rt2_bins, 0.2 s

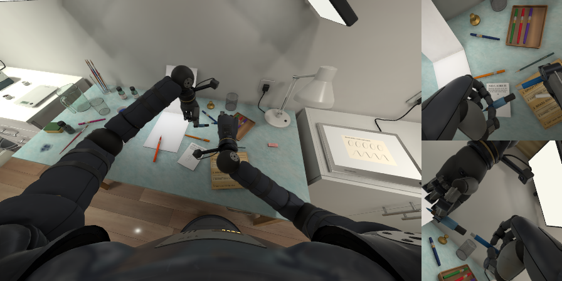R 528 -55 243, 72 -11 -69, 70 4 72, 0, tips 18 37 106, 19 57 107, 7 45 63, -11 43 56, -21 41 52. L 515 60 225, -57 -9 -81, -82 -3 58, 0, tips 17 -36 106, 19 -56 108, 6 -45 63, -10 -43 56, -21 -39 52. Base. Head 0 55. Camera 122 0 699, 57 0 -82, 0 -100 0

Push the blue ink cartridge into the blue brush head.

0 128 128 128 128 128 128 255 128 128 128 128 128 128 128 128 128 128 128 128 128 128 128 128 128 128 128 128 128 255 128 128 128 128 128 128 128 128 128 128 128 128 128 128 128 128 128 128 128 128
